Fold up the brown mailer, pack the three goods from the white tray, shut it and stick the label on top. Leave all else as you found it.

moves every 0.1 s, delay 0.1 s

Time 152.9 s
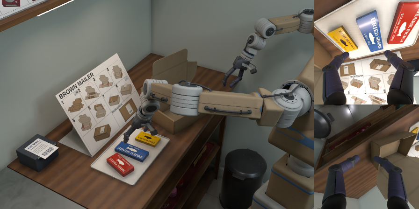C536 R581727612456589487426455450034t500475646i500525647e665654630 L472739528474592528427500432089t500553646i500447647e519650466

L478503456
L481502462
L486504471500500500500e501511493
L494509486e499514500
L500511497
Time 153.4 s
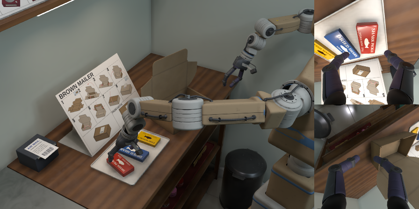C536 R581727612456589487426455450034t500475646i500525647e665654630 L460742506474593528426500432089t500553646i500447647e520654455

L502505501
R502499500
hold
L502498499
hold
hold
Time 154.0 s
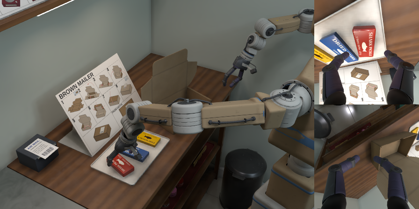C536 R581727612456589487426455450034t500475646i500525647e665654630 L460745505474593528426500432089t500553646i500447647e520656456

L502497500
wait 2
L502498500
hold
L502499500t500494500i500505500
L502507500t500487500i500512500
L502517500i500512500
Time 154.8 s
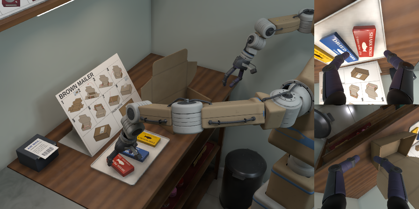C536 R581727612456589487426455450034t500475646i500525647e665654630 L460745505474593528426500432083t500550646i500450647e520656456

L502519500i500512500
L502518500t500497500i500512500
L502512499500500500500t500497500i500511500
L502508499t500494500i500501500
L502503500t500492499i500509498
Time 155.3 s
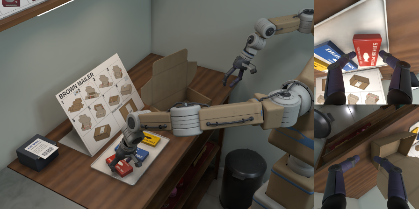C536 R581727612456589487426455450034t500475646i500525647e665654630 L460755505475593527426500432056t500539646i500466647e519662459

Lt500482496i500526493
Lt500472491i500542483
Lt500470490i500543481
Lt500468489i500545480
L502497500t500469490
L502492500
L502486500i500543481
